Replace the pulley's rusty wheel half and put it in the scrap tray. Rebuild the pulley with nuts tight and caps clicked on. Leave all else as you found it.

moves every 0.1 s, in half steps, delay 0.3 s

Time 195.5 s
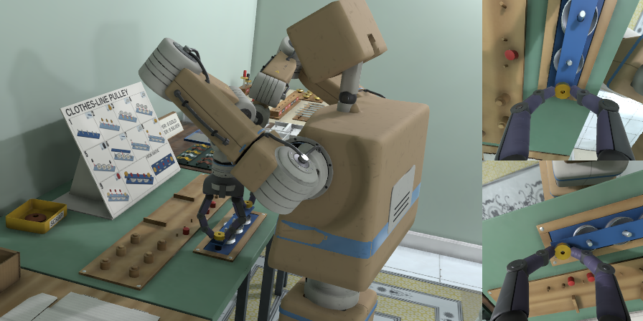C518 R516646602500600500433500426020t500482645i500518646e540556645 L499646552500600500599500483020t500519645i500482646e471547515

hold
hold
hold
hold
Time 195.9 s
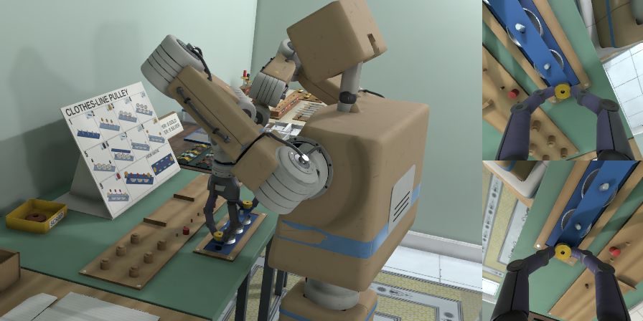C518 R516646602500600500401500486020t500482645i500518646e539558646 L499646552500600500565500424020t500519645i500482646e472547515

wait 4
Rt500507498i500489497 Lt500493498i500511497
Rt500499500i500499500 Lt500499500i500501500
R500502500500498500500t500498500i500502500 L501502498500498500500t500502500i500498500
R500502500500490500500t500496500i500504500 L501504498500490500500t500504500i500496500
R503502499500452500500t500497500e505486498 L501502498500452500500t500504500
R503500499500412500500 L503500499500412500500
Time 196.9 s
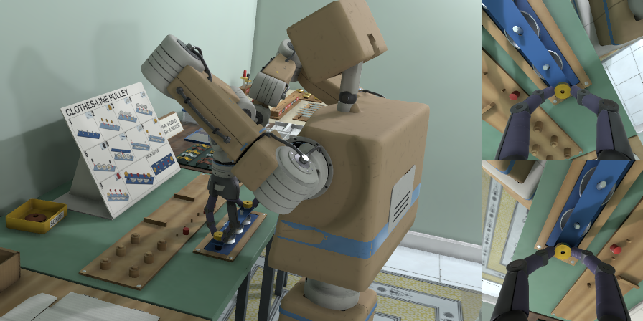C518 R516646602500600500401500487023t500480646i500519646e539558646 L499646552500600500564500423023t500520646i500481647e472547515

R501498498501394503500t500498500i500502500 L503500499500392500500i500498500e501498498
R501500498499390502500t500498500i500502500 L503502499499388502500t500501500i500498500
R503500499500388500500 L503500499499386502500t500501500i500498500
R503500499500388500500 L502500501502386501500t500501500
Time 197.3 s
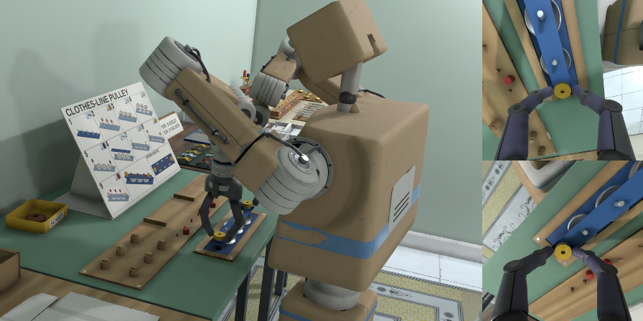C518 R516646602500600500416500446029t500477646i500523646e540556646 L499646552501600500591499458030t500524646i500477647e471547515

R501502498502386501500e503486493 L500502500502386501500
R501502498502386501500 L503502499500388500500
R503502499500388500500 L502502496500388500500e497502497
R503500499500390500500 L501502498500388500500
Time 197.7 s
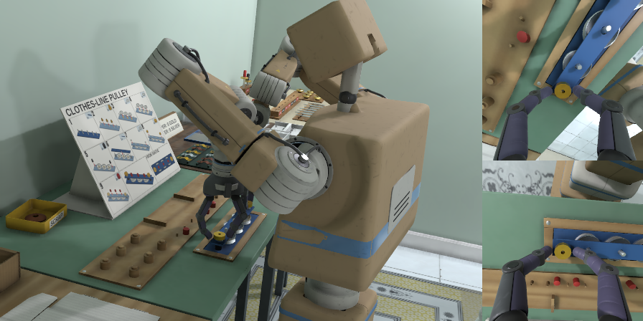C518 R516645602500600499482499402033t500475646i500524646e540555645 L499645552500600500592500539033t500525646i500475647e471548515

R503502499500388500500e505486493 L503502499500388500500
R501502498500388500500 L503502499500388500500
R500500500500388500500 L503502499500386500500
R503500499500392500500 L501502498500390500500e497500497
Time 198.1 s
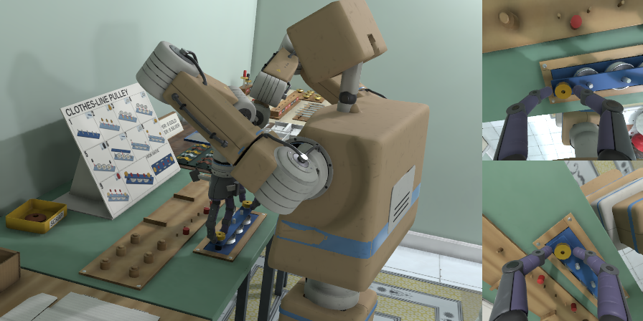C518 R516645602500600500560500420033t500475646i500524646e541553644 L499646552500600500533500594033t500525646i500475647e470549515

R503502499499388502500 L503500499500386500500
R503502499499388502500e505486493 L503500499500386500500
R500502500502390501500 L503502499500390500500
R501502498502388501500 L501502498500388500500
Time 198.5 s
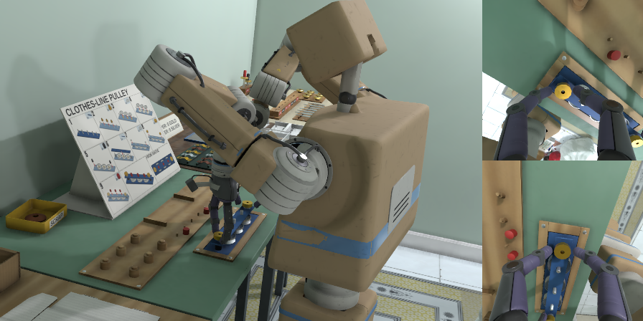C518 R516645602500600500600500491033t500475646i500524646e541550643 L499646552500600500452500588033t500525646i500475647e469551515

R503502499500390500500 L501502498500388500500
R503500499500388500500e507488494 L502502501500388500500e500502500
R501500498499386502500 L503502499500388500500
R503502499500388500500 L503502499500388500500
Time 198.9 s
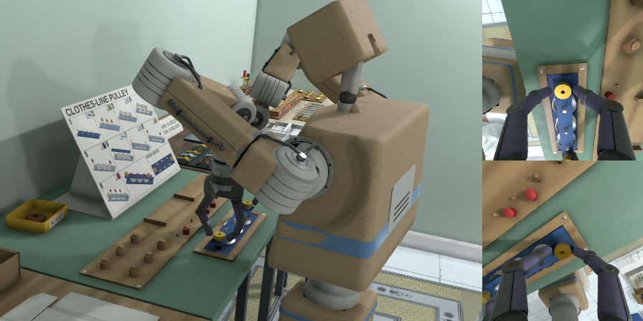C518 R516646602500600500575500567033t500475646i500524646e542548641 L499645551500600500403500524033t500525646i500475647e468552515

R502502501500390500500e505488493 L501502498500388500500
R500502500500388500500 L501502498500388500500
R503502499500386500500 L503502499500386500500e498502499
R503502499500390500500 L503504499500388500500
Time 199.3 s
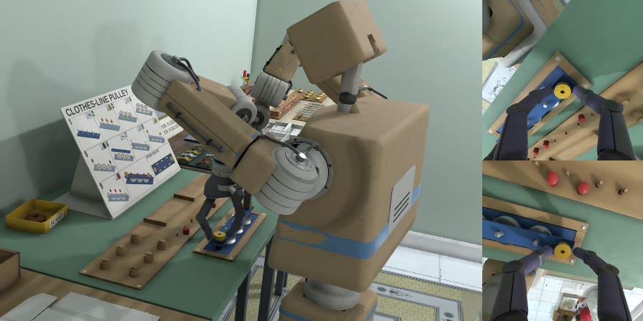C518 R516646602500600500501500600033t500475646i500524646e542546640 L499646552500600500417500445033t500525646i500475647e467554515

R503504499500392500500 L503504499500390500500
R501504498500398500500e504488491 L500502500500396500500
R501502498500436500500 L500502500500436500500
R503502499500476500500 L503502499500476500500
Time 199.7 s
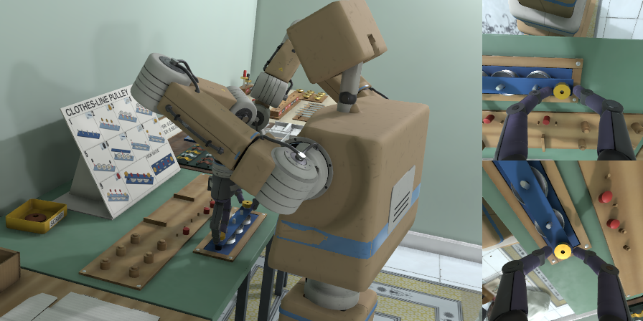C518 R516646602500600500426500568033t500475646i500524646e543544638 L499646551500600500486500401033t500525646i500475647e467555516

R503502499
hold
Rt500504500i500495500 Lt500496500i500505500
hold
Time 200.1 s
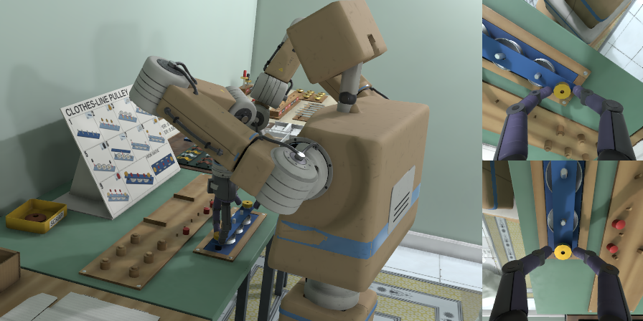C518 R516646602500600500406500534033t500475646i500524646e543543637 L499646552500600499526499403033t500525646i500475647e466556516

Rt500504500 Lt500496500i500505500
Rt500504500i500500501 Lt500496500i500501500
Rt500499500i500499500 Lt500496500
Rt500515494i500476490 Lt500486494i500524490
Rt500530484i500455473 Lt500471485i500544474
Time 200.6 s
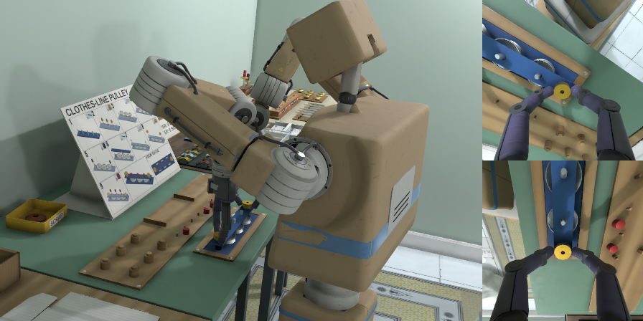C518 R516646602500600500406500535026t500479646i500522647e543543637 L499646552500600499525499403026t500520646i500478647e466556516

Rt500539475i500446457 Lt500461474i500555456
R503500499500508500500i500448458 L503502499502508501500t500462475i500553458
R503500499500546500500t500538475 L503500499502544501500t500462475i500553458e502490494
R503500499500586500500t500538476 L503500499500582500500
R503500499500606500500i500448458 L503500499498604499500
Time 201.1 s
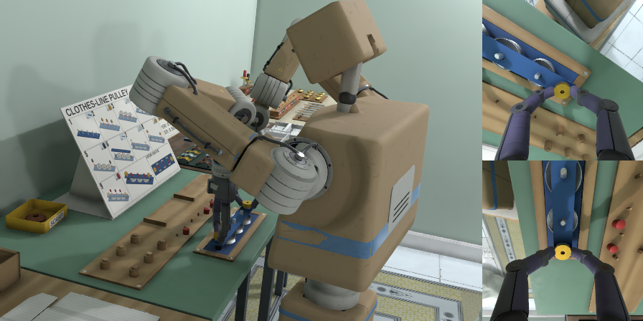C518 R516646602500600500406500535019t500482644i500518646e543543637 L499646552500600500524500403019t500518645i500482646e466556516

R500500500500608500500 L503500499500604500500
R500500500500610500500e499504506 L503500499500606500500e503488497
R503500499500608500500 L501500498499606502500
R503500499500610500500 L501500498499608502500
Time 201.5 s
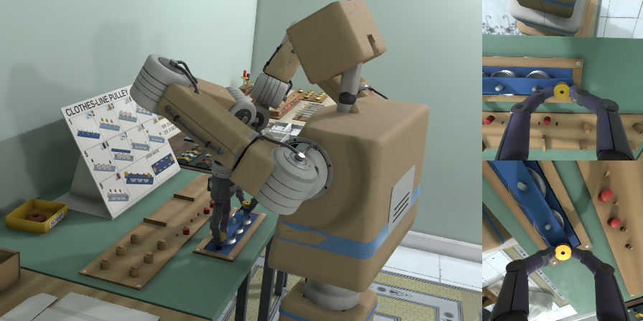C518 R516646602500600500445500583019t500482644i500518646e543545639 L499646552500600500465500406019t500517644i500482646e466555515

R503500499500610500500 L501500498500606500500
R502500501500612500500e499506506 L501500498500606500500e504490495
R502500501500610500500 L502500496499606502500
R502500501500610500500 L503500497499606502500
